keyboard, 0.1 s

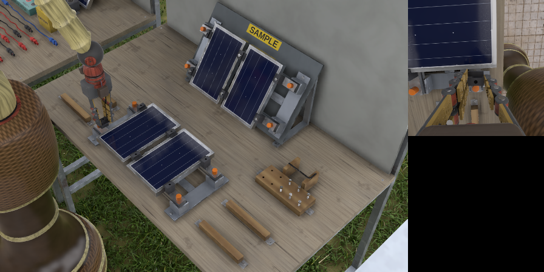R -356 1340 1352, 1 100 -2, -75 -1 -67, 29. Base. Camera 1475, 0 73 69, 100 0 0

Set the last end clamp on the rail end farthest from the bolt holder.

> w1 x29
